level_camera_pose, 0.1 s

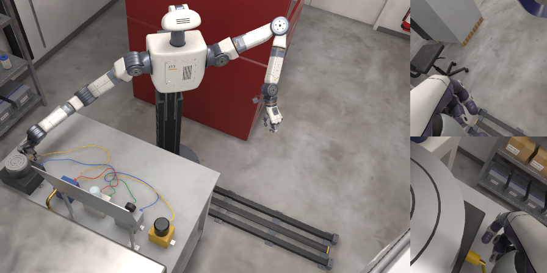R -785 1635 1089, 9 97 -22, -91 17 39, 37, tips 14 12 112, 15 83 113, 7 44 70, -10 41 61, -22 40 55. L 484 1449 1242, -8 100 -5, -52 0 85, 14, tips 18 -27 107, 17 -68 108, 7 -44 75, -10 -40 66, -22 -39 60. Base. Camera 1681, 7 78 62, 100 -9 0
R304909522509597478409517539037t500500500i500500500m500500500r500500500l500500500 L621862560492600495448500585014t500500500i500500500m500500500r500500500l500500500 B500500500

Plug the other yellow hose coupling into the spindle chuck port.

R311900531508598481405513529038t499499501m499500503r500499505l501499503 L621862561492600495448500585014i500499500r500500499
